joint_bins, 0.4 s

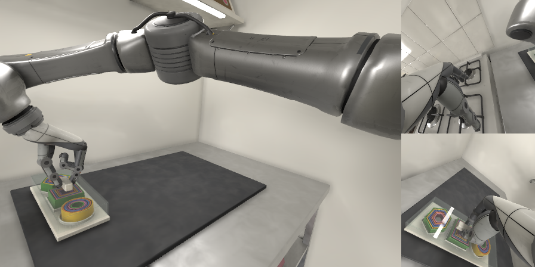R joints 95 43 -107 50 -85 102 -42, 706 -331 77, 0 1 -100, -47 -88 -1, 2, tips 16 38 134, 17 64 135, 7 48 68, -11 47 60. L joints 86 35 -57 105 58 -100 79, 674 0 254, 0 0 -100, -100 0 0, 104, tips 9 10 133, 25 -112 135, 7 -113 135, -11 -113 131. Torso joints 670. Base. Camera 291 8 320, 27 -93 -23, -95 -30 9

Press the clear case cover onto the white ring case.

125 126 128 125 128 126 128 0 128 128 128 128 128 128 128 128 128 128 128 128 128 128 128 127 128 128 128 255 128 128 128 128 128 128 128 128 128 128 128 128 128 128 128 128
